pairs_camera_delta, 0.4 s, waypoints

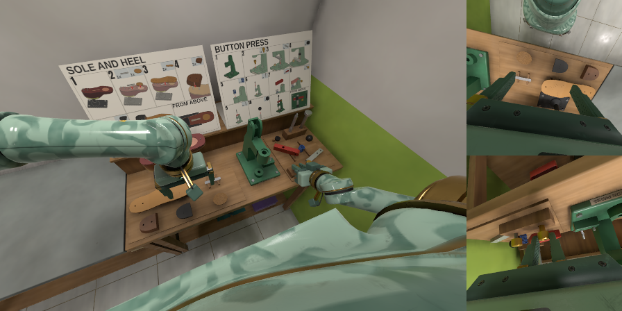R 263 46 633, -14 -25 96, -98 15 -11, 21. L -121 92 449, 0 58 81, -94 29 -20, 110. Base. Camera 600, 0 -59 -81

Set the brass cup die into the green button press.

R: position x=-80 y=+7 z=-42 rotation rx=+0.0 ry=-3.2 rz=-4.6 grip=-9 | L: position x=-1 y=-1 z=+0 rotation rx=-0.3 ry=-0.2 rz=+0.1 | base forward=+0 left=+0 turn_left=+0.0
